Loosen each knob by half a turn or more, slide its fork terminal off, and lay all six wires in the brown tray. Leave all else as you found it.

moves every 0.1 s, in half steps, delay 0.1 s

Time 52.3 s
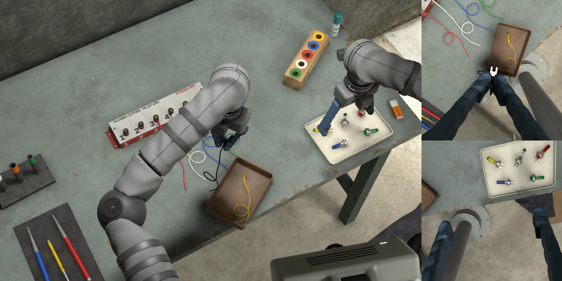C561 R586849458500600500589500546124e660798422 L510836433498600503589503454004e456797374

hold
L508500497499502498500
hold
hold
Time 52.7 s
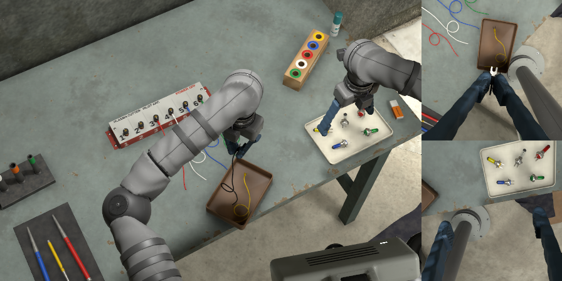C561 R586849458500600500589500546124e660798422 L516838429500600500586500449004e458797375

L500500500
hold
hold
L500518500
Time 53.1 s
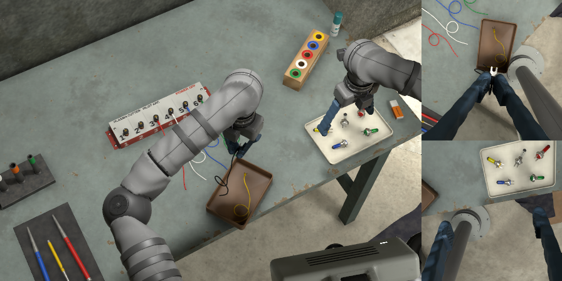C561 R586849458500600500589500546124e660798422 L516838429500600500586500449004e458797375

L502546499e500544500
L504580502e503572501
L506604506e509592499
L513618513e518600498
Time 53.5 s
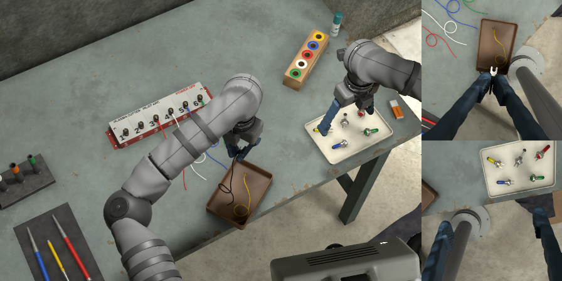C561 R586849458500600500589500546124e660798422 L516844429500600500586500449004e458803375

L519622519e529604498
L524622527e544602499
L527620535503498501500e553596498
L526620538e558592495
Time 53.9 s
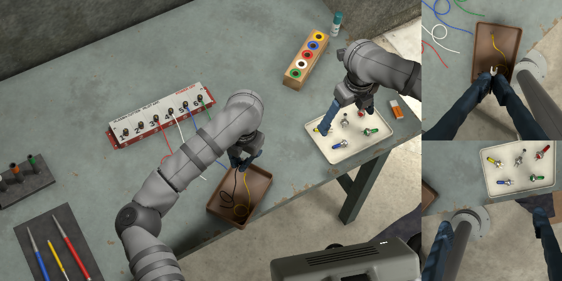C561 R586849458500600500589500546124e660798422 L519864432500600499586500449004e462819375

L521620537503498501500e556586491
L511620529e547582485
L504616521
L497602514
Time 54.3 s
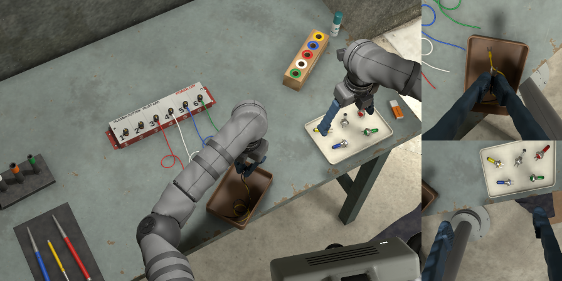C561 R586849458500600500589500546124e660798422 L522884438500600499586500450004e472834374

L493582507
L493554504
hold
L498510501
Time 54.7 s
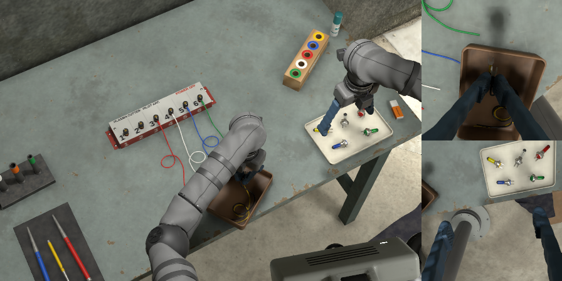C561 R586849458500600500589500546124e660798422 L522899440500600500587500450004e476842371

hold
hold
hold
hold
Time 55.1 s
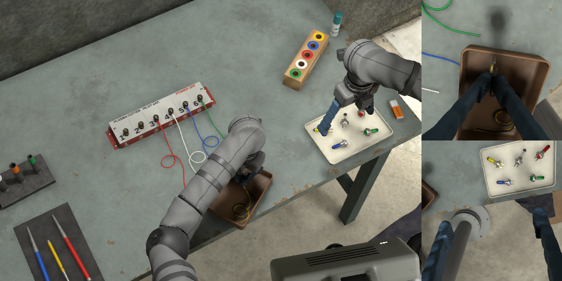C561 R586849458500600500589500546124e660798422 L522900440500600500586500450004e476843371

hold
L500500500500500500527
hold
hold
hold
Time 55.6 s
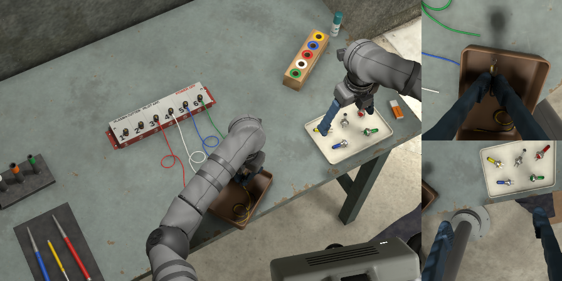C561 R586849458500600500589500546124e660798422 L522900440500600500586500450004e476843371

hold
hold
hold
L500486500
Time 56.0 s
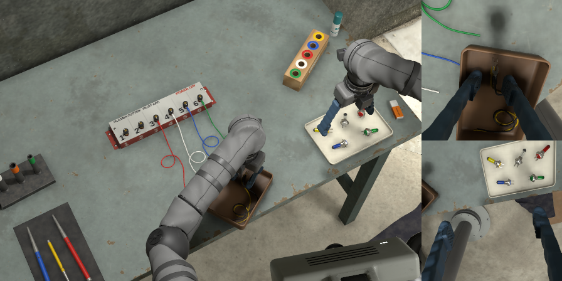C561 R586849458500600500589500546124e660798422 L522900440500600500586500450033e476843371

L500466500
L495438503502498499500
L489414509505498497500
L466410526511496495500
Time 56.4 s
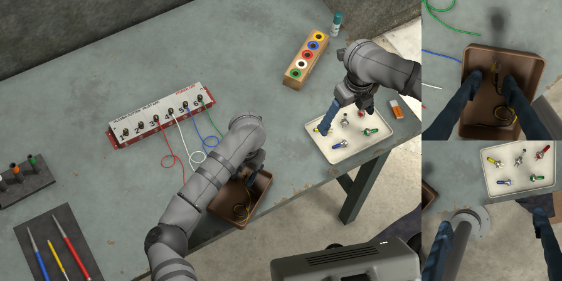C561 R586849458500600500589500546124e660798422 L522895440500600501587500450033e474840372

L438420548516496492500
L414444566520494490500e455490488
L395466577523494488500
L389482579524494490500
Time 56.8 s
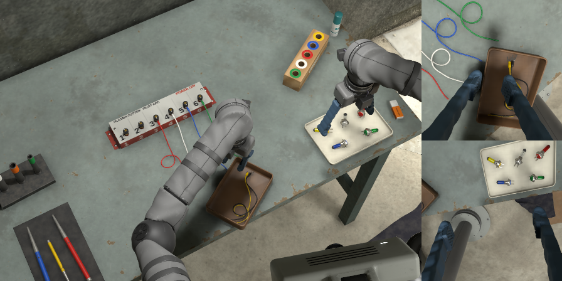C561 R586849458500600500589500546124e660798422 L513882447504600509588501452033e467835372

L384490582524494490500
L384496582524494490500
L385498584526494489500
L385502584527494490500
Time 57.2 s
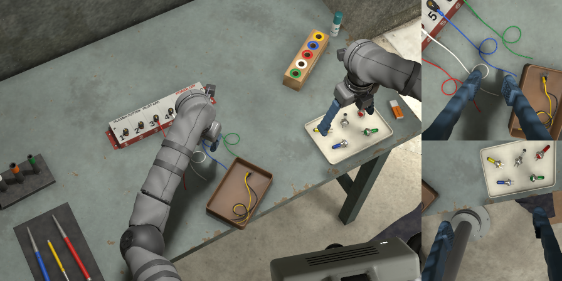C561 R586849458500600500589500546124e660798422 L494879460510597522589501455033e462835369

L386504585527494490500
L389510590527494490500
L393516593526494489500
L409532588526494489500
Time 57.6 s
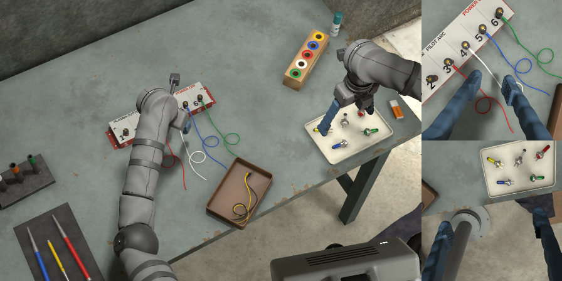C561 R586849458500600500589500546124e660798422 L475880474515592535591501458033e459833369

L431550574526494489500
L454560555525494491500
L473558533520494494500
L488542519514496496500
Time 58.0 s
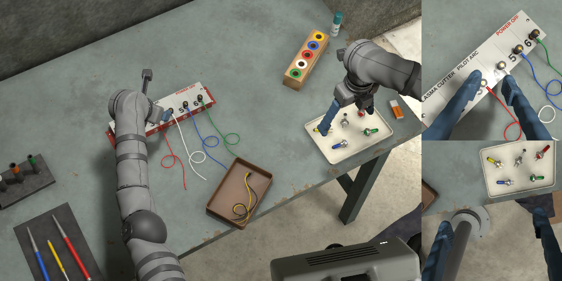C561 R586849458500600500589500546124e660798422 L462886486521586547592499461033e464827374

L495526508
hold
hold
hold
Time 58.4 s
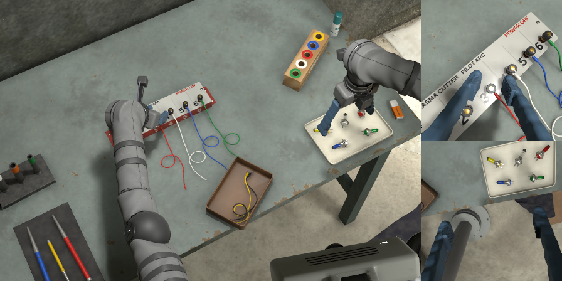C561 R586849458500600500589500546124e660798422 L461892489522582553593500462033e465828373

L500500500500500500467
L502500499
hold
hold
